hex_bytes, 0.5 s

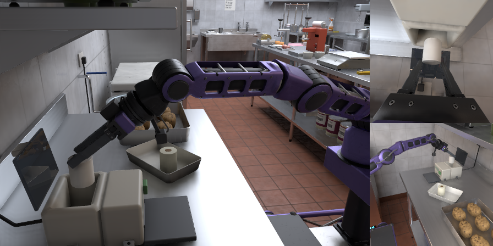R -216 277 540, -79 60 -9, 12 0 -99, 46. Camera 459, 0 36 93, 100 0 0

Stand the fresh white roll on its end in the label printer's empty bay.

7E27E28658017AE8048C7
